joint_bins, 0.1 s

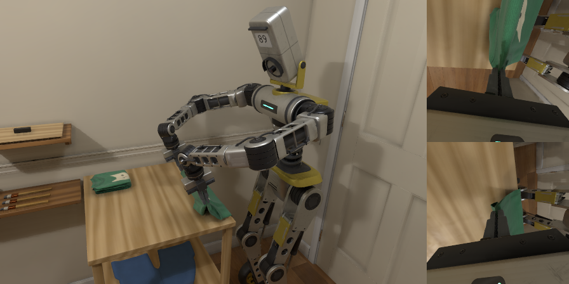R joints 69 43 -85 88 88 -94 134, 413 -224 883, -32 0 -95, -95 -2 32, 3. L joints 81 21 -103 83 100 -82 -29, 407 73 882, -31 -1 -95, -95 -2 31, 3. Torso joints 458. Base. Camera 748 950 1488, -36 -86 -36, -93 38 2

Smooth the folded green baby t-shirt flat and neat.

126 124 127 119 126 130 124 0 126 125 128 120 127 129 123 3 128 128 128 128
